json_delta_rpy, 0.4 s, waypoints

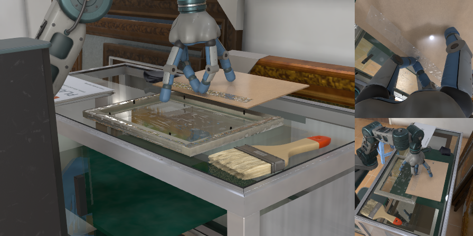R 8 -549 64, -4 -5 -100, -100 -1 4, 0, tips 0 -7 157, 97 0 156, 0 9 158, -98 0 156. Camera -823 205 323, 74 -61 -28, -65 -76 -3

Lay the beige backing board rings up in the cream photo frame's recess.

{"arm": {"position": {"x": -11.5, "y": 117.0, "z": -5.1}, "rotation": {"roll": -1.5, "pitch": 2.0, "yaw": -0.2}, "thumb": {"thumb_x": 0.0, "thumb_y": 23.9, "thumb_z": -15.9}, "index": {"index_x": 0.1, "index_y": 0.0, "index_z": -0.1}, "middle": {"middle_x": 0.0, "middle_y": -35.5, "middle_z": -27.6}, "ring": {"ring_x": 0.4, "ring_y": 0.0, "ring_z": 0.2}}}
